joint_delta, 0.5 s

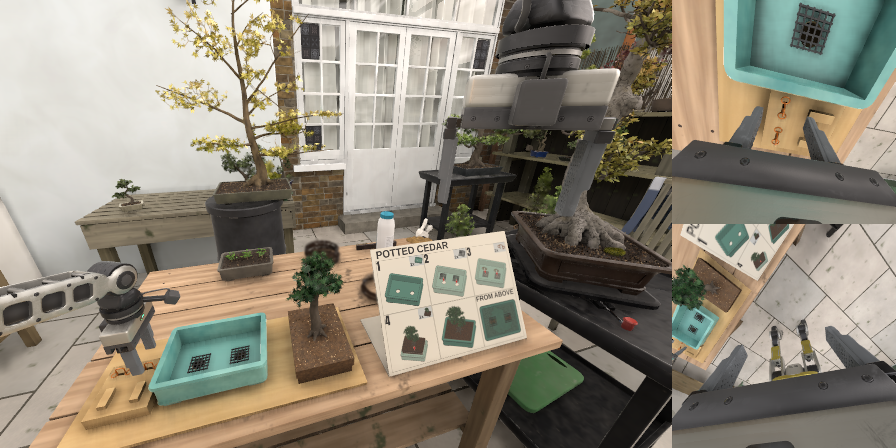R joints 141 5 -122 61 -35 98 -135, 454 -38 485, 0 0 -100, 0 -100 0, 110. L joints 19 82 -35 75 86 -73 115, 350 587 75, 0 0 -100, -81 -59 0, 57. Torso joints 421. Base. Camera 126 34 569, 86 34 -39, 37 -93 0

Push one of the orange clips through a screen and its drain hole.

R500500500502500499500500 L524474459472490523492468 B500500500
